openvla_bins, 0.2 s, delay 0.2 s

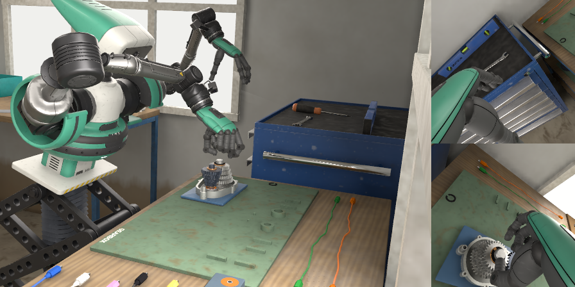R 16 38 1257, -5 97 23, 87 16 -47, 19, tips 16 23 107, 17 70 108, 6 43 74, -10 40 66, -22 40 58. L 41 -214 1601, -5 97 23, -92 -13 37, 96, tips 15 12 123, 21 -106 124, 4 -106 125, -13 -107 122, -28 -104 102. Base. Camera 422, 5 -97 -23

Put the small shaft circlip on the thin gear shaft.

153 137 143 128 116 126 50 128 128 128 128 128 128 128 128 128 128 128 128 128 128 128 128 128 128 128 128 128 255 128 128 128 128 128 128 128 128 128 128 128 128 128 128 128 128 128 128
